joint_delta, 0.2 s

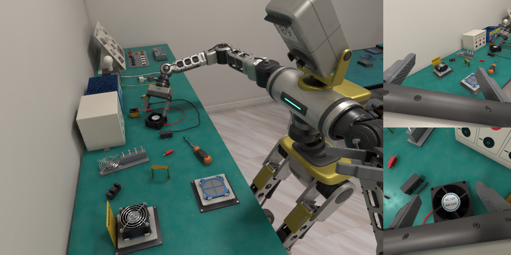R joints 77 86 -86 81 -50 55 -64, 474 -463 74, 50 48 -72, 69 -73 -1, 100. L joints 8 40 73 144 -62 89 -23, 256 286 342, 75 -66 -7, -62 -66 -42, 110. Torso joints 367. Base. Camera 649 517 694, -28 -76 -59, -93 37 -3

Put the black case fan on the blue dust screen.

R485495493492514485480500 L500500499500500500500500 B500500500
